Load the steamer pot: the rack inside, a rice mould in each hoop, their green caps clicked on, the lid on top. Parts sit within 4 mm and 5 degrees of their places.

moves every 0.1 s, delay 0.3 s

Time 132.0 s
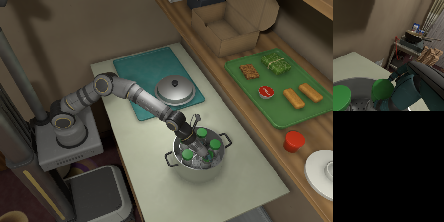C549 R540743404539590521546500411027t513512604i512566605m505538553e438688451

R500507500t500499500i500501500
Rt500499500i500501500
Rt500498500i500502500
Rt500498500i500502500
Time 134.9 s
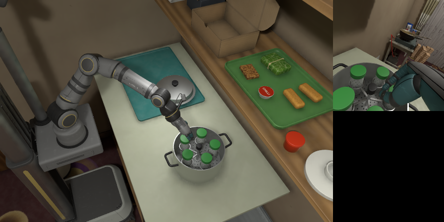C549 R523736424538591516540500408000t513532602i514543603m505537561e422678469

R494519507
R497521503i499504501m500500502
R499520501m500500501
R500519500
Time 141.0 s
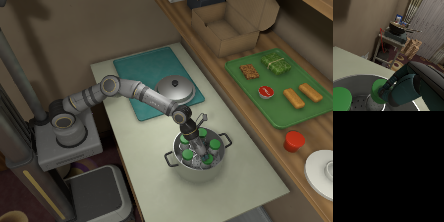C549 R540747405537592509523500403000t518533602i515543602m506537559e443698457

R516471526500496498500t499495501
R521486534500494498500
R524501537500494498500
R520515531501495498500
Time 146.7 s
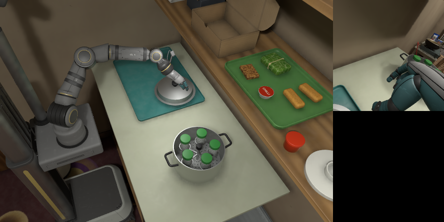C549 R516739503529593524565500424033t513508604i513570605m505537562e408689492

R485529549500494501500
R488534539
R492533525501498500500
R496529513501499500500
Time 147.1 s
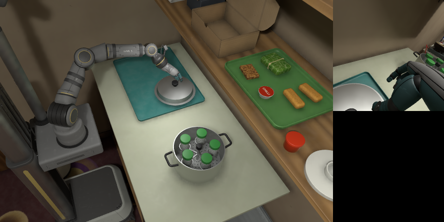C549 R509746524526593526572499431033t513508604i513570605m505537562e404694497

R499519504
hold
hold
hold
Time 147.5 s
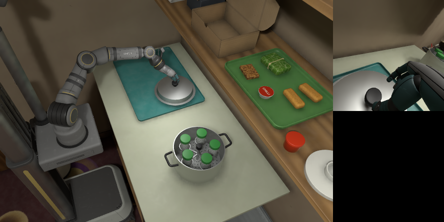C549 R506756533525593527574500433033t513508604i513570605m505537562e404702501

hold
hold
hold
R501500498
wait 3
R502505501
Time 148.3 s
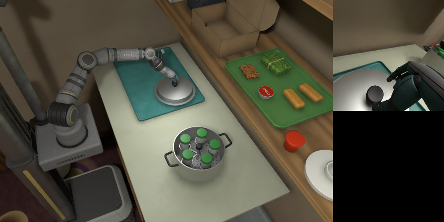C549 R506759533525593528574500433033t513508604i513570605m505537562e404703501

R504510503
R505516504
R506518505t500504500i500497500
R505514503t500506500i500495500
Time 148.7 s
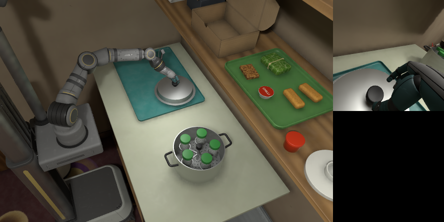C549 R506759533525593528574500433033t513508604i513570605m505537562e405703501

R503508502500499499500i500495500
Rt500505500i500495500
Rt500504500i500495500
Ri500495500
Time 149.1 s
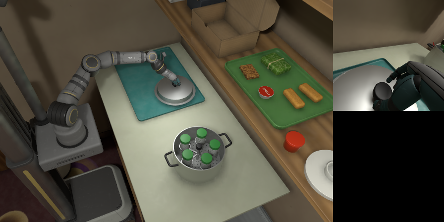C549 R508765535525593527574500433029t513511604i513568605m505537562e407708501

Rt499498500i500495500
Ri500495500
Rt500504500
R500500499t500512499i501490498m500500498
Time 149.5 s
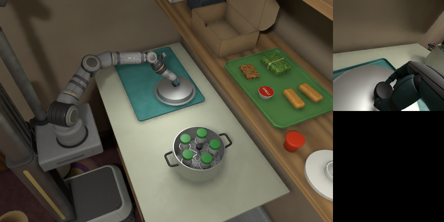C549 R508766536525593528574500433022t513515604i513562605m505537562e407708502

R500499499t501519497i502484496m500500497
R500493499t501518496i502483495
R501484497t501519495i502481494m500500497
R502471492500501500500t502519496i503481494m500500497
R503461484
R505455472500502500500m500500497e495475492
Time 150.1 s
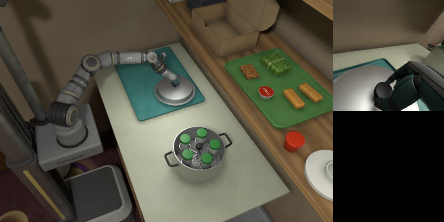C549 R508766535525593528574500433020t513516604i513559605m505537560e407708502

R508455461500503500500
R509460452500504500500
R510465447500505500500m500500498
R511470444500506500500
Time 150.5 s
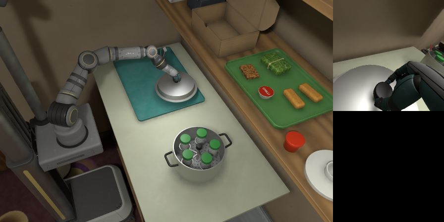C549 R510752529526593527573500432020t512516604i513559605m505537556e406701499

R511474442500506500500
R511477441500507500500m500501498
R511478440500507500500
R512480440500508500500
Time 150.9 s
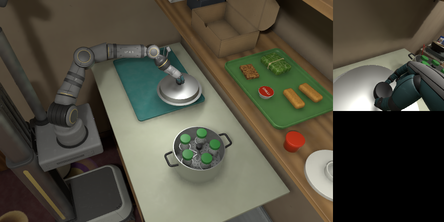C549 R513740513527593526570500428020t512516604i513559605m506537554e405691494

R512482439500508500500
R512484440500508500500
R511484439500508500500
R512484439500509500500
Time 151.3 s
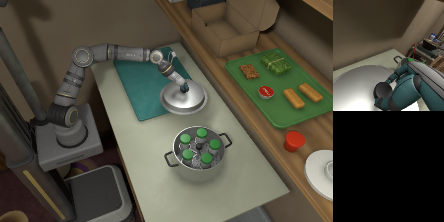C549 R518732488530593523562500422020t512516604i513559605m506538552e408684488

R512484439499509500500e518497485
R512485439500508500500e519499484
R511485439500507500500e520499481
R511487439500507500500
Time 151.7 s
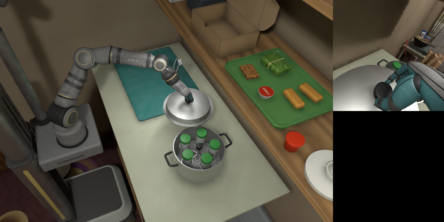C549 R523726466532593520553500415020t512516605i513559605m506538552e413681482

R512489439500507500500
R512494439500506500500
R511501440500506500500
R509511449
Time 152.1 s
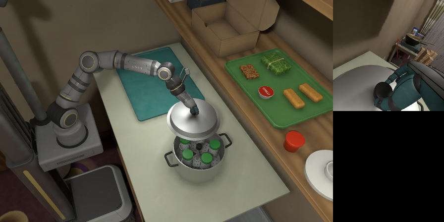C549 R528722444533593517545500411020t512516605i513559605m506538552e420681475

R507520461499503499500
R505523477t503519496
R502521489
R500513496
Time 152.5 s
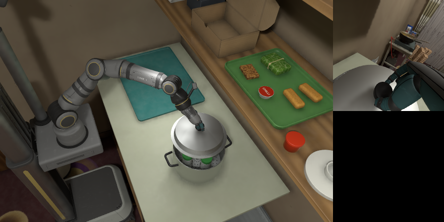C549 R532723424534593515539500408020t512516605i513559605m506538552e429682466

hold
hold
hold
hold
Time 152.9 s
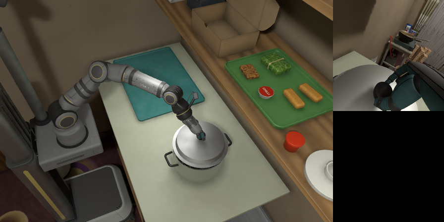C549 R533730420535593514538499408020t513516605i513559605m506538552e431685465

hold
R500499501
hold
hold
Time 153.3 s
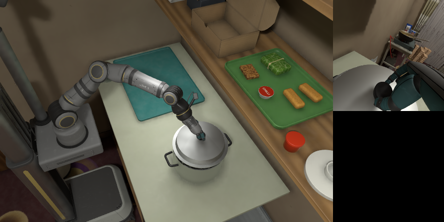C549 R533730419535593514538499408020t513516605i513559605m506538552e431684465

R499498500
hold
hold
hold
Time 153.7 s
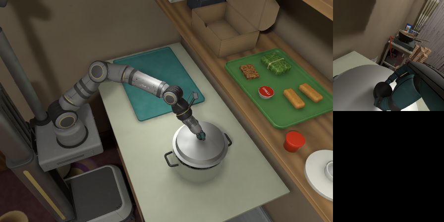C549 R533730420535593514538499408020t513516605i513559605m506538552e431685465

R500505499501500501500
R500512499
R500517499501500501500
R500517499t502515497i501486496
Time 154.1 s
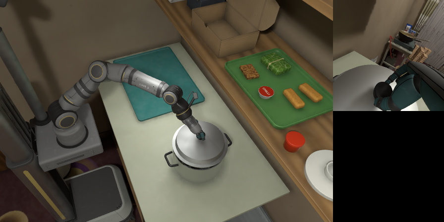C549 R533730420535593514538499408020t513516605i513559605m506538552e431684465

R499513499t500505499i500495499
R500507500t500499500i500501500
R499502500t500499500i501501500
Rt500498500i501502500
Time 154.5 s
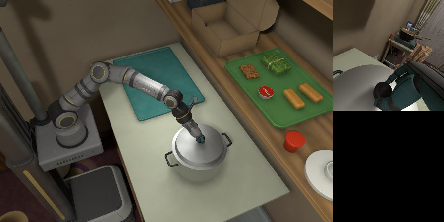C549 R533736420534593515538501408020t514516605i513559605m506538552e432686465

Rt500498500i500502500
Rt500495500i500506500m500500502
Rt500494500i500509500m500499505
Rt500496500i500507500
Rm500500505
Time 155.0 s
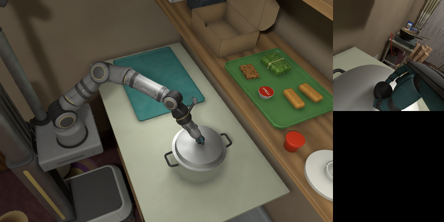C549 R533737420534593515538501408024t513513605i514562606m506538552e432686465

R500499500i499501500m500500505
R500493500
R500484500m500499503
R498473500
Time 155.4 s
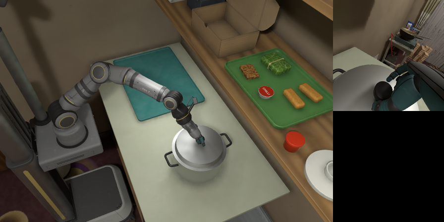C549 R533737420534593515538501408032t513509605i513570606m505537557e432686465

R495463500m500500501
R486455502
R476453504
R468461506
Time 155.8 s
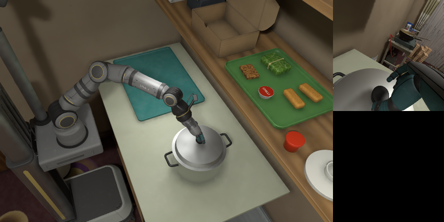C549 R533731420534593515538501408033t513508605i513570606m506536562e432685465

R465472506
R469484505
R477492504e478489507
R487497502
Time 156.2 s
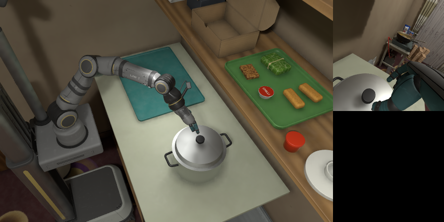C549 R525717421534593515538500408033t513508605i513570606m505537562e423677465

hold
hold
hold
hold
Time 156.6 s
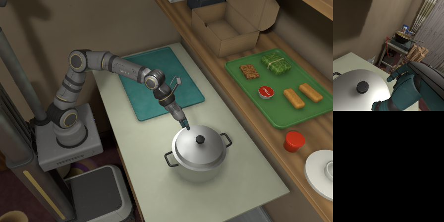C549 R516712422534593515539501408033t513508605i513570606m505537562e414672467

hold
hold
hold
hold
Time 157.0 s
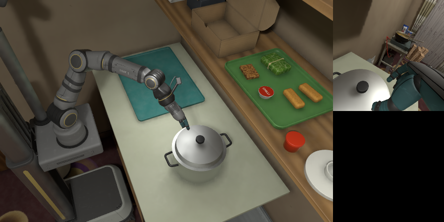C549 R516712422534593515538501408033t513508605i513570606m505537562e414672467

hold
hold
hold
hold
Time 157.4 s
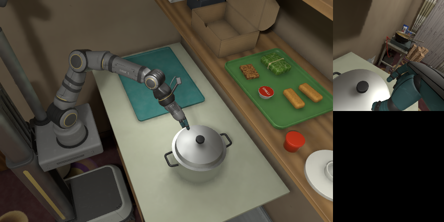C549 R516712422534593515538501408033t513508605i513570606m505537562e414672467

done
